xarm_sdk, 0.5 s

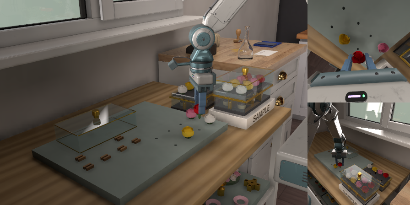R 446 123 101, 0 1 -100, 72 -70 0, 37. Base. Camera -43 949 480, 59 -72 -35, -78 -62 -4
arm.set_servo_cartesian([445.5, 122.9, 101.0, -179.8, -0.5, 45.6])
arm.set_gripper_position(290)
base.move(0.0, 0.0, 0.0)

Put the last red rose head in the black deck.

arm.set_servo_cartesian([476.7, 46.7, 186.4, -179.7, -0.5, 45.6])
arm.set_gripper_position(253)
